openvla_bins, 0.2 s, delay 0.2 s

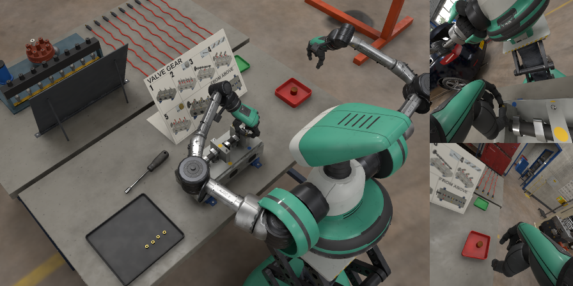R 384 -315 1682, 2 61 80, -43 -71 55, 23, tips 15 21 125, 15 73 125, 6 44 74, -10 40 66, -21 39 59. L 116 -27 1589, 2 60 80, -95 -23 20, 0, tips 18 -35 106, 20 -56 109, 7 -45 63, -10 -43 56, -22 -42 51. Base. Camera 1404, -2 -61 -80

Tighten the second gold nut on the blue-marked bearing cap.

128 128 128 128 128 128 60 128 128 128 128 128 128 128 128 128 128 128 128 128 128 128 128 128 128 128 125 123 11 128 130 128 127 126 127 128 128 128 128 128 128 128 128 128 128 128 128
